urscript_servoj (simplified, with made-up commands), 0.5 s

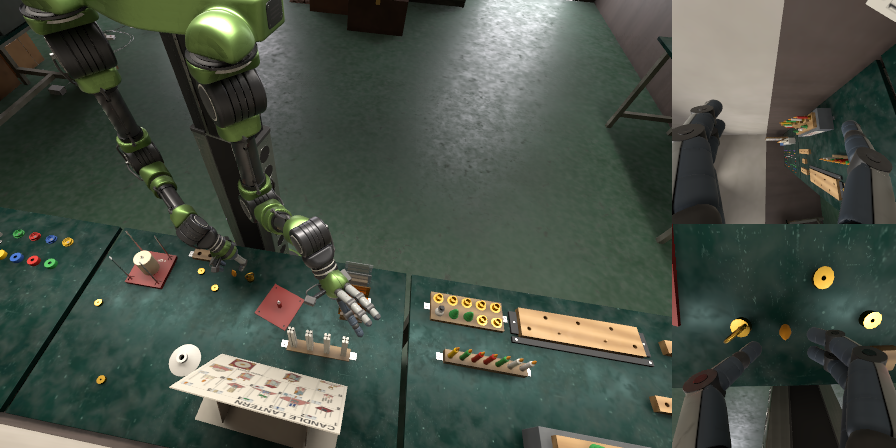R joints -63 -8 96 31 -61 126, 210 137 63, 0 0 -100, 30 -96 0, 50, tips 0 -34 146, 12 33 147, -12 34 147. L joints 59 -5 132 -1 -85 0, 339 664 411, 49 86 -14, -8 -12 -99, 126, tips 0 75 145, 12 -74 147, -12 -74 147. Torso joints 732. Base. Camera 619 694 1176, -54 -21 -81, -40 92 3
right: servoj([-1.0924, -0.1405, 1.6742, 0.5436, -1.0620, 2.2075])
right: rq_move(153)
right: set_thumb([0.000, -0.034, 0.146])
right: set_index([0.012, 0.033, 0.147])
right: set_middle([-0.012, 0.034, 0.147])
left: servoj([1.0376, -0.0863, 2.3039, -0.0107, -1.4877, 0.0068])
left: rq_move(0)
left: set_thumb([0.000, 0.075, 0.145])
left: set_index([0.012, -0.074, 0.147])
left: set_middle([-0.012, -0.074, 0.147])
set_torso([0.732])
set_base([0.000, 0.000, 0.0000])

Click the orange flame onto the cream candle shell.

right: servoj([-1.0878, -0.1120, 1.5325, 0.5970, -0.9885, 2.0987])
right: rq_move(204)
right: set_thumb([0.000, -0.021, 0.145])
right: set_index([0.012, 0.021, 0.146])
right: set_middle([-0.012, 0.021, 0.146])
set_base([0.000, 0.000, -0.0002])
